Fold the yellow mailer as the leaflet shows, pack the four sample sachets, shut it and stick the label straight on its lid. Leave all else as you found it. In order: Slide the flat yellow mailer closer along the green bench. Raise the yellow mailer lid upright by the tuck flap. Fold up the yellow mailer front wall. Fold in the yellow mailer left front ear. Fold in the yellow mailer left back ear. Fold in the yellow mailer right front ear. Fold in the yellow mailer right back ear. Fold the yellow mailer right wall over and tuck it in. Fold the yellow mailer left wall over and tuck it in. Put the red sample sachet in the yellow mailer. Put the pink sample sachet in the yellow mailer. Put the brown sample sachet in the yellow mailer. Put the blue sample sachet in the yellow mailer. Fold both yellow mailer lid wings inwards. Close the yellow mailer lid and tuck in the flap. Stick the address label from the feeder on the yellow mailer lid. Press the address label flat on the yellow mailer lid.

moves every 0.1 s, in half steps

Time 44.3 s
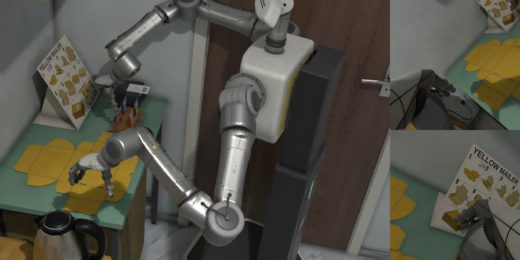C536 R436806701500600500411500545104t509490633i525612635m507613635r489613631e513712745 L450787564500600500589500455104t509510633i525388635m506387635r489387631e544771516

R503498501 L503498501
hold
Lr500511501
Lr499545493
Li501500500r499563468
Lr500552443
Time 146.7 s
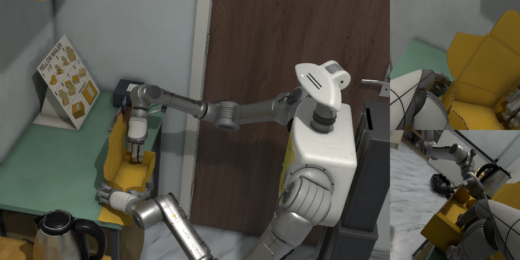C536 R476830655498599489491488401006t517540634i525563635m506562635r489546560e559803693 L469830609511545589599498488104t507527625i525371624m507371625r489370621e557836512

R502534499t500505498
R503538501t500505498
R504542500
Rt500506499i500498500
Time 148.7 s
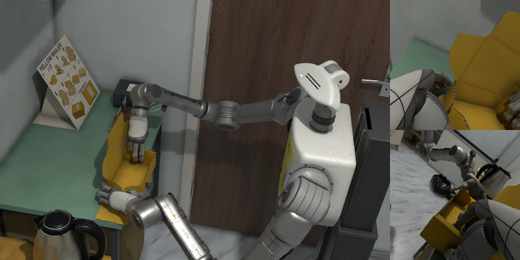C536 R477829655499599489491489401015t516534634i526566635m506565634r489546559e559803694 L469830609512545589599498488104t507527625i525371624m507371625r489370621e557836512

hold
R504498498m501501501r500499506
Ri500501500r500499506
Rm500501500
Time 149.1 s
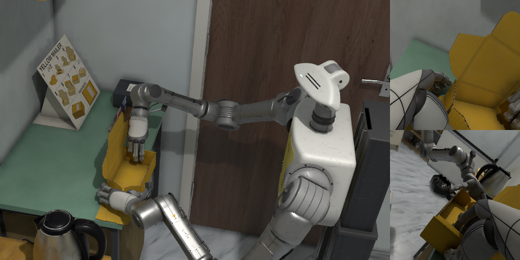C536 R477829655499599489491489401016t516534634i526566635m507566635r489544567e560803694 L469830609512545589599498488104t507527625i525371624m507371625r489370621e557836512

Rt500502500i500500501m500498500r500500503
R503500501498502501500t501505500i500497500m500495500
R504504503496502500500t501505500i500495500
R505506504496502500500t500500499i500494500m500495500r500500501
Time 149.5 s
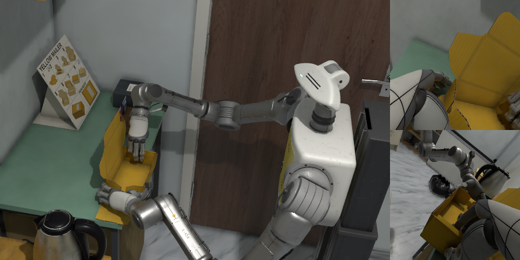C536 R477829655499599487490487401010t516537635i526564635m507563635r489543571e560803694 L469830609512545589599498488104t507527625i525371624m507371625r489370621e557836512

R505508504496502500500t500499500i500495500m500495500
R505512502i500495500m500495500
R505516502t500501500i500498499m500499499
R504518500t501506498i499497498m500498498r500500501
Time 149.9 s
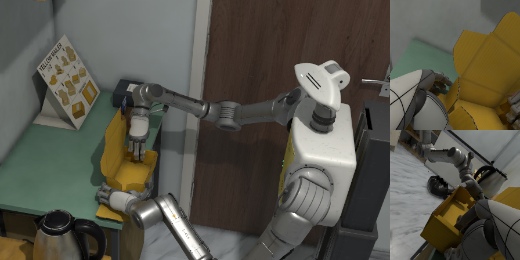C536 R477829656498599485489485402008t516536635i526560636m507559636r489544570e561804694 L469830609511545589599498488104t507527625i525371624m507371625r489370621e557836512

R504522500t501511497i498495498m499496497r500501498
R504526500t501513496i498494498m499494497r500501497
R504528500t501512496r500501498
R504530500t501512496r500501498
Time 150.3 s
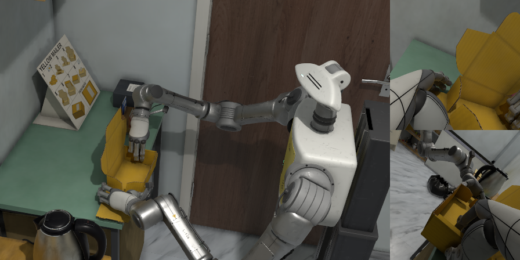C536 R477830656497599486490486402005t516537634i525559635m506557634r489547565e561804694 L469830609511545589599498488104t507527625i525371624m507371625r489370621e556836512

R504534500t501512496r500501498
Rt501513497 Lr499501500
R505530502t501513497r500499499 Lr498501500
Rt501513497m500497499
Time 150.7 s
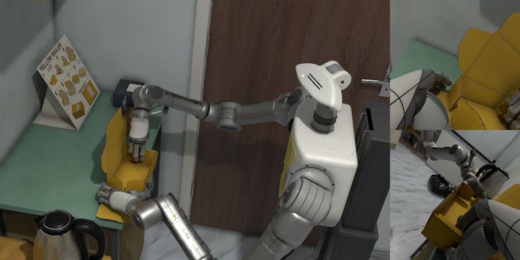C536 R477831656497599487490486401005t516536634i525558635m506556633r489548562e561804694 L469830609511545589599498488104t507527625i525371624m507371625r490370620e556836512

Rt501513496r500499499
Rt501514496
Rt501514496 Lr497501501
Rt501514496
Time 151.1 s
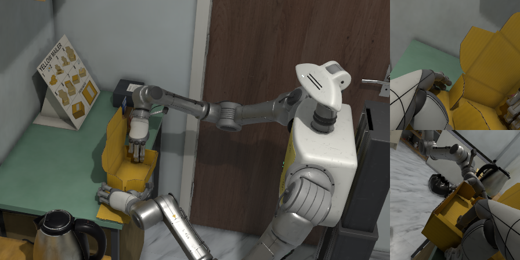C536 R477831655497599487490487401005t516536634i525558634m506556633r488548561e561804694 L469830609511545589599498488104t507527625i525371624m507371625r490370620e556836512

Rt501514496r500499499 L500498500t500503498i500497497m500497497r497498499
R505524502500500496500t501514496 L496496497501504497500t500506494i500494495m500494495r497495496
R505520502504500495500t501514496 L495494496501508497500t499509492i500491492m500491492r498493494
R505516502506500494500t501514496 L495492496499508498500t499508492i500490490m500490490r498491491
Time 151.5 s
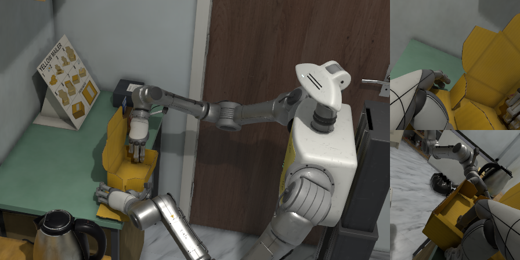C536 R477832656497599490491490401005t516536634i525558634m506556633r488547559e560804694 L468829608514545588599498485104t506534620i525365619m507365619r487365616e554835510

R505512502506500494500t501513496 L497490499500508500500i500492493r499492492
R505510502507498496500t501513496 L497488499500508500500m500496496r500492491
R504508500508498498500t501512496 L496490497500506500500
R504506500508498498500t501512496i499494498 Lr502499500
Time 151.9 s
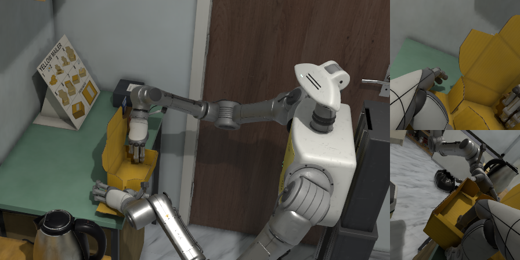C536 R477832656499600496492496400005t516537634i525559635m507557634r488547559e559803694 L467828608519545587598498480104t506539615i525357612m507358612r487355605e550833508

R505504502507498496500t501511497m500496498 L502498499500502500500r502502503
R505504502t501511497
Rt501512496
R503504501500500500500t501512496
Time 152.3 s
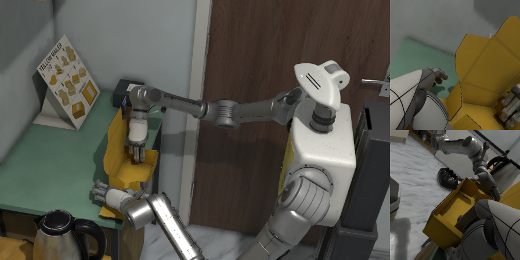C536 R477832656500600499493499400005t516537634i525559635m507557634r488547559e559802694 L468827608520545587598497479104t506539615i525357612m507358612r489356608e550832507

Rt501512496
Rt501512496
Rt501512496
Rt501512496 L502498499
Rt501512496
Rt501512497
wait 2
Rt501507498i500497499m500497499
R502500499t500501500i500499500m500499500 L502496495500498500500
R502498499t500499500i500501500m500501500 L504484477495494503500
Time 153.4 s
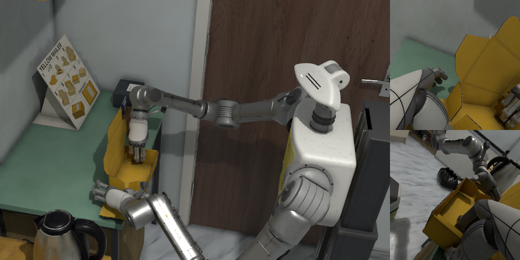C536 R477832656500600499493499400006t516536634i525559635m507557634r488547560e559802694 L468827608519545587598497480104t506539615i525357612m507358612r489356608e550832507

R504492498 L507472462489490509500
R504480500t500500499i500501500m500501500 L506466458481488515500
R502464499t500500499i500501500m500501500 L506468465475488521500
R500434500502502499500t500497500i500504500m500504500 L506470469471490523500
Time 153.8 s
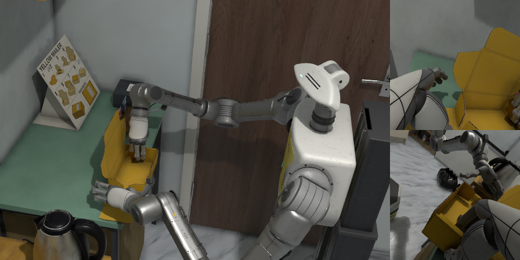C536 R478829656500600499493499400009t516534634i525560635m507559634r488547560e558800695 L468822601510555583599503486104t506539615i525357612m507358612r489356608e552833505

R502412499502508499500t499492500i500510500m500511501r500498504 L507472471471490523500
R500422491503520501500t498490500i500513500m500514501r500499505 L507472471471490523500
R498452485502532499500t498489500i500513500m500515501r501499506 L511476474470488524500
R497478479502538499500t498490500i500512500m500513500r501499506 L512480477470488524500
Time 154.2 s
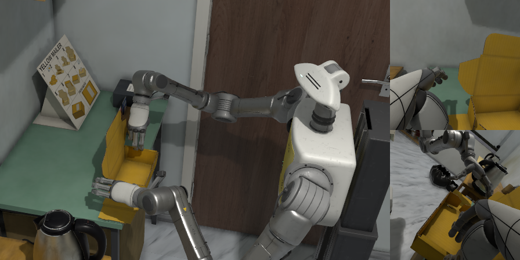C536 R477814655500600501480501402033t514524634i525574635m507574635r489546565e557796697 L468817594491572569598519493104t506539615i525357612m507358612r489356608e552833504

R496490477502540499500t498490500i501512500m500512500r500499505 L513482479470488524500
R496496477500540500500t498490500i501511500m500511500r500498504 L517486481470490521500
R496498477500540500500i500508500m500508500 L520488482470488521500
R497498479500540500500e507526484 L521490484471488523500
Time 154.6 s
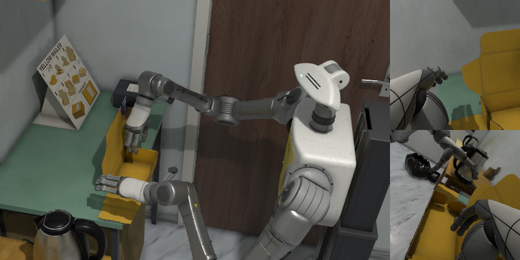C536 R476813651502600501453502412059t512512634i526588635m507588635r489543571e559800696 L471815589474582551594533496104t506539615i525357612m507358612r489356608e552833504

R496496477501540502500t500499500r500500501 L525494486470488524500
R496498477501538502500t500501500 L525496488470488524500e503502501
R496498477503538501500t500501500 L525498488471488523500
R496502477502540499500 L525500488470488521500
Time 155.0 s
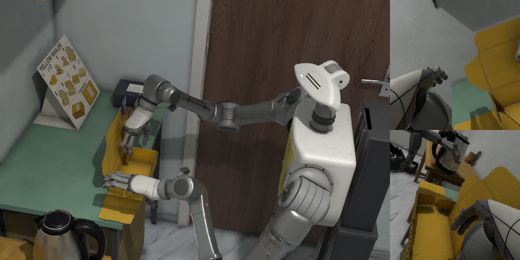C536 R475813647502600501433502426062t512512634i525589635m507590635r489543571e560804693 L474813586458584533589546496104t506539615i525357612m507358612r489356608e553834505

R498516476500538500500 L525500488470486521500
R498550485500526500500 L526498490471486523500
R501576490501514502500 L525500491473488522500
R501560497 L517500493482494512500
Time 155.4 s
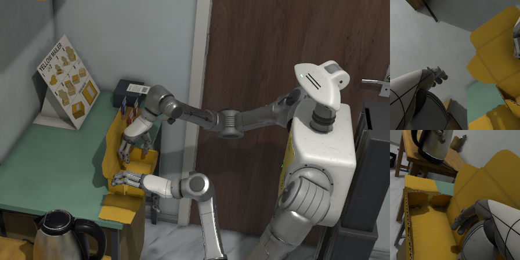C536 R474819643503600501418503443061t512512634i525589635m507590635r489543571e563811689 L478813582442581512581559494104t506539615i525357612m507357612r489356608e555835506

L505500497493498504500
hold
R504498498
L502498499500500500500
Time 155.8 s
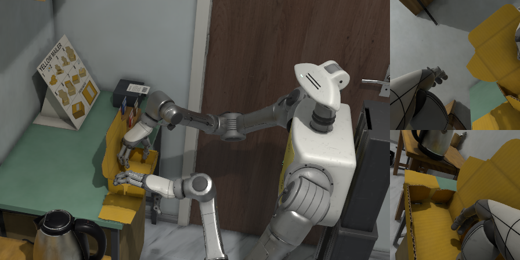C536 R474825643502600501417502444061t512512634i525589635m507590635r489543571e565812688 L479814582439579507579561492104t506539615i525357612m507358612r489356608e555835506

Lt500498502i500504504m500501502r500502501
Lt501490509i500510511m500508509r498525511
Lt502481514i500523519m500516515r498572506
Lt503475514i501523516m500524518r499590474
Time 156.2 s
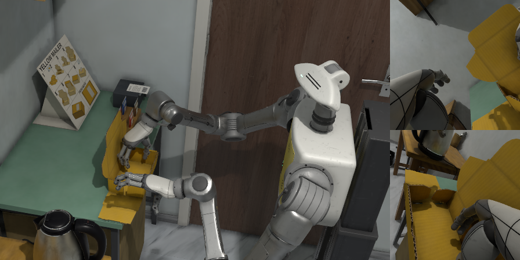C536 R474825643502600501417502444061t512512634i525589635m507590635r489543571e565813688 L479813582439579506579561492104t506529624i525368624m507365621r487390620e555835506

Lt502481509i500523512m500517512r502566456
Li500510505m500514508r502527464
Lr502505485
Lr501501493
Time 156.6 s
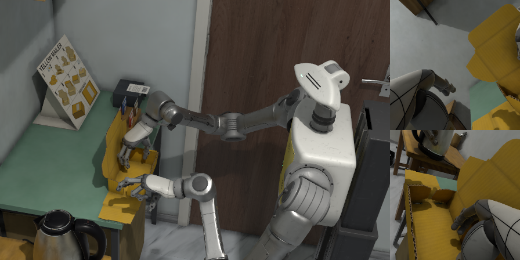C536 R474825643502600501417502444061t512512634i525589635m507590635r489543571e565812688 L479813582439579506579561492104t509510633i525388635m507386635r489456577e555835506

R502502499 L502502499t501496501i500501500m500503500r500500495
R502522499 L502512499t501492501i500504500m500506500e500498491
R501542502500502500500 L501524502t502489501i500506500m500509500
R501546502 L501532502500502500500t502489500i501506499m500510500
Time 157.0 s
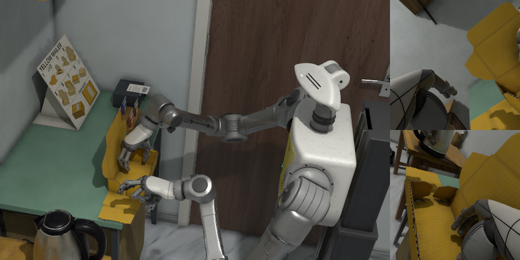C536 R474829643502600501417502444061t512512634i525589635m507590635r489543571e567814688 L479816582439579506579561492092t510502634i525395637m507393635r489456572e556835505

R503540501 L501536502501502502500t502490500m500510500
R504532498 L501550497501502511500t501495500i500505499m500510500
R502524499 L501562497502500520500t501496500m500505500e536508466
R503524501m500501501 L498570496504500523500i500504500m500505500e534506466
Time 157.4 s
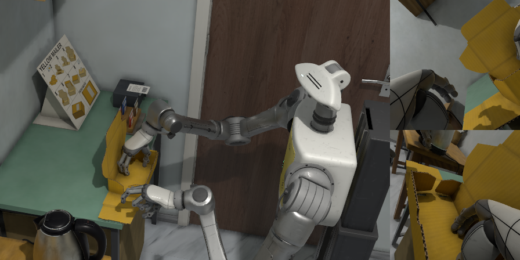C536 R474834643500600500417500444061t512512634i525589635m507589634r489543571e569816687 L479826582434575507574567492073t511493634i525402636m507405635r489456572e562837500

R503524501 L488566500503500521500i500504500
L472546504502502512500i501500500m500501500
Ri501502501 L456522508501502506500t500494500i500502500m500502500r500500499
Rm500503502 L448506510t500499500i500501500m500501500r500501500
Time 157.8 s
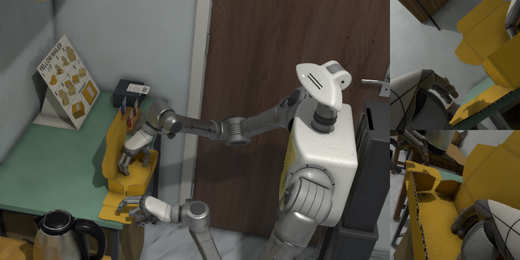C536 R474834643500600500417500444061t512511634i525588635m507588634r489543571e569816687 L474835583426567509567574493068t512490634i526404636m507407635r489456571e563837498

Ri501503501 L452498508i500503500
R505524502503500496500 L471472502500496504500m500499500e474492510
Rt500502500i501504501m500504502 L491442496501492511500e481494511
L504426498501490511500t500501500r500499500e486498517
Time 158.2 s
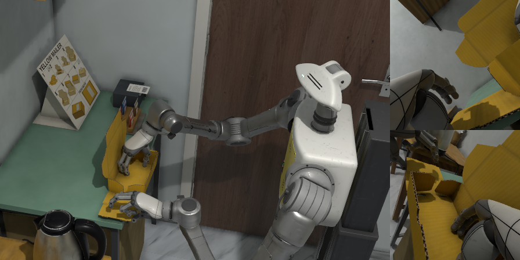C536 R474834643500600500417500445060t512511634i525588635m507588635r489543571e569817687 L468832584425565507565576494067t512491634i526407636m507408635r489457572e558835501

Ri501504501 L505422504500490509500e485498527
Ri501504501m499504501 L503426514500490504500e479498541
Rm499504501 L502428524499490498500e475496557
Ri501505500m499505501 L500432537500490491500t500498501e461488574
